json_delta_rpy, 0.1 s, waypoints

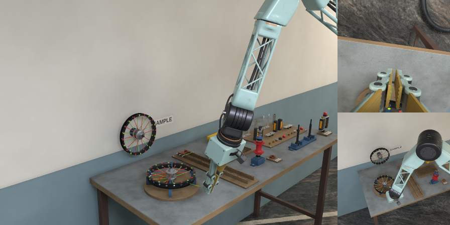R 796 122 84, 27 -23 -93, 65 76 -1, 5. Base. Camera 802 1320 733, 12 -95 -28, -99 -12 0

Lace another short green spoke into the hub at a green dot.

{"arm": {"position": {"x": 2.2, "y": -0.7, "z": 0.9}, "rotation": {"roll": 0.1, "pitch": -0.5, "yaw": 0.0}, "grip": 0.00}, "base": {"forward": 0.1, "left": -0.1, "turn_left": 0.0}}
